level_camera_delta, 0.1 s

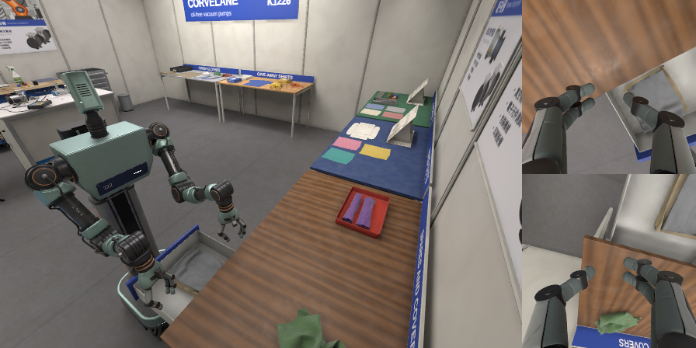R -347 797 444, 23 96 -16, 27 10 96, 40, tips 0 -29 146, 12 28 147, -12 28 147. L -130 787 710, 14 98 -10, -90 8 -43, 40, tips 0 29 145, 12 -28 146, -12 -28 146. Base. Camera 1716, -1 55 84, 100 2 0

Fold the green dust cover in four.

R501501499500500500500t500500500i500500500m500500500 L501501499500500500500t500500500i500500500m500500500 B557487501
